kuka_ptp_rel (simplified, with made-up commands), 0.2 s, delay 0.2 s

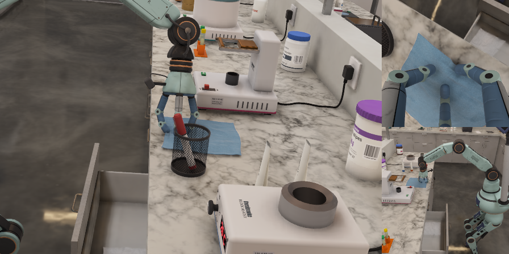R joints 4 40 74 -23 58 -80, 586 -128 919, 0 -34 -94, 3 94 -34, 37, tips 0 -27 147, 23 13 146, -23 13 146. Torso joints 253. Camera 492 -1365 1488, 10 91 -41, 99 -6 10

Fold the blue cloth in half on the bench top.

PTP_REL {A1 -0.11, A2 -0.21, A3 0.44, A4 -0.08, A5 -0.17, A6 0.22}
GRIP(29.4)
SET_thumb({thumb_x 0.0, thumb_y 4.9, thumb_z 0.0})
SET_index({index_x -3.5, index_y -1.9, index_z 0.1})
SET_middle({middle_x 4.9, middle_y -2.9, middle_z 0.0})
